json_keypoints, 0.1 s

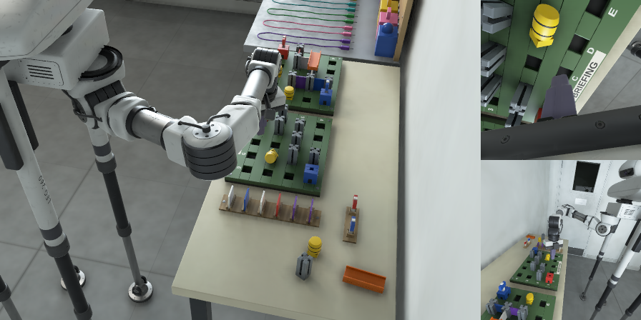R 576 198 900, -5 8 -100, -82 -57 0, 0. Base. Camera 760 -872 1807, -16 71 -69, 98 22 0
{"arm": {"points": [583.0, 189.0, 1019.0, 584.6, 203.9, 899.5, 568.2, 192.4, 899.5]}, "base": [0.0, 0.0, 0.000]}

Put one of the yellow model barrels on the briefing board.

{"arm": {"points": [596.2, 164.1, 1017.8, 610.3, 199.9, 900.2, 557.8, 170.9, 900.4]}, "base": [-0.2, -0.1, 0.000]}
